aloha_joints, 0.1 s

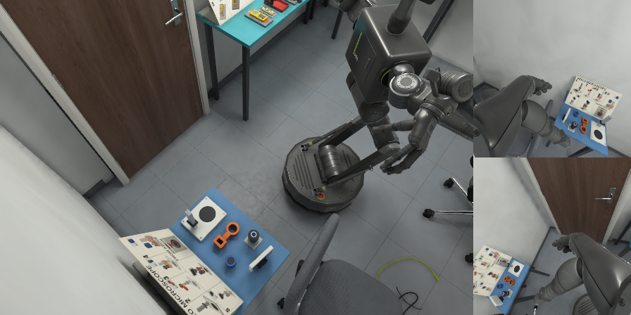R joints 122 35 -60 104 -90 102 -45, 393 -63 1460, 31 72 -62, 74 -59 -32, 96, tips 15 -12 123, 21 106 124, 4 106 125, -13 107 122, -28 104 102. L joints 71 122 -19 124 88 -88 106, 248 507 1403, 73 -10 -67, -16 -99 -3, 96, tips 15 12 123, 21 -106 124, 4 -106 125, -13 -107 122, -28 -104 102. Torso joints 382. Base. Camera 667 886 2126, -5 -49 -87, -99 14 -2
[1.240, 2.125, -0.335, 2.158, 1.528, -1.529, 1.844, 1.00, 0.015, 0.012, 0.123, 0.021, -0.106, 0.124, 0.004, -0.106, 0.125, -0.013, -0.107, 0.122, -0.028, -0.104, 0.102, 2.133, 0.603, -1.054, 1.811, -1.579, 1.776, -0.782, 1.00, 0.015, -0.012, 0.123, 0.021, 0.106, 0.124, 0.004, 0.106, 0.125, -0.013, 0.107, 0.122, -0.028, 0.104, 0.102, 0.382, 0.000, 0.000, 0.000]

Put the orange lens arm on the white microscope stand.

[1.218, 2.116, -0.322, 2.155, 1.521, -1.530, 1.854, 1.00, 0.015, 0.012, 0.123, 0.021, -0.106, 0.124, 0.004, -0.106, 0.125, -0.013, -0.107, 0.122, -0.028, -0.104, 0.102, 2.127, 0.604, -1.057, 1.800, -1.584, 1.771, -0.795, 1.00, 0.015, -0.012, 0.123, 0.021, 0.106, 0.124, 0.004, 0.106, 0.125, -0.013, 0.107, 0.122, -0.028, 0.104, 0.102, 0.382, 0.017, -0.005, 0.017]
